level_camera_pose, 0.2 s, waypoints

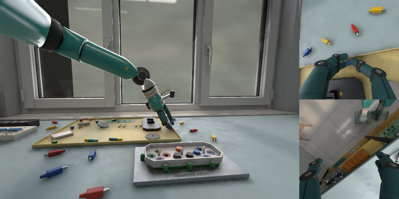R 369 -56 -30, 0 100 0, -83 0 56, 126, tips 0 -75 146, 12 74 147, -12 74 147. L 83 156 493, 49 85 17, -13 26 -96, 8, tips 0 13 145, 12 -11 146, -12 -13 147. Base. Head 34 6. Camera 181, 0 10 100, 100 0 0
R592486243500600500417500556126t500500500i500500500m500500500 L521539373549585517487526404008t500500500i500500500m500500500 B500500500 E500500

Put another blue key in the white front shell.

L521539373549585517487526404000t500498499i500501500m500503499
